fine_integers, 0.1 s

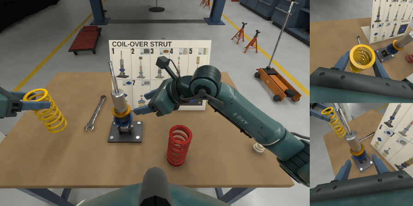R 447 37 182, 30 72 -63, 92 -39 0, 63. L 441 356 200, 66 -39 -65, -51 -86 0, 64. Base. Head 0 45. Camera 111 1 520, 71 0 -71, 0 -100 0
44686,3744,18248,-20608,-13575,-9857,6269,44071,35640,20012,25754,-7019,11868,6418,0,0,0,19,7850

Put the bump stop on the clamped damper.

46084,-995,19067,-21608,-12551,-10172,6176,44032,35618,20160,25743,-7017,11903,5444,-20,-11,1,25,7851
